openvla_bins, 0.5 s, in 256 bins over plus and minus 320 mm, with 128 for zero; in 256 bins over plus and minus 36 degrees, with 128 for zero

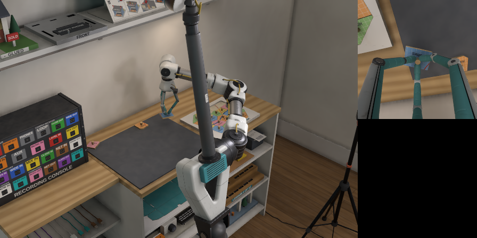R -65 -38 2431, -3 84 54, -100 1 -6, 8, tips 0 -9 199, 9 5 199, -10 6 199. Base. Camera 1332, 0 -85 -53

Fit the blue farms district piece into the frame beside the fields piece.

175 113 153 132 94 109 0 128 128 128 128 128 128 128 128 128 128 128 128
